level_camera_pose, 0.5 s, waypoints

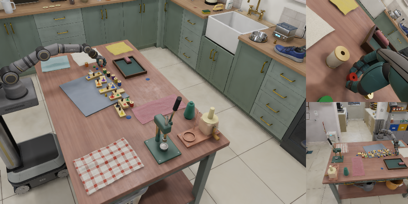R -393 1071 1701, -1 100 0, 89 0 45, 15, tips 12 25 104, 20 52 105, 5 53 105. Base. Camera 1084, 2 65 76, 100 -4 0
R402768675499600500589500545015t500500500i500500500m500500500 B500500500

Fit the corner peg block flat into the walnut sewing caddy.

R402765675499600500589500545035t500490500i500512500m500512500
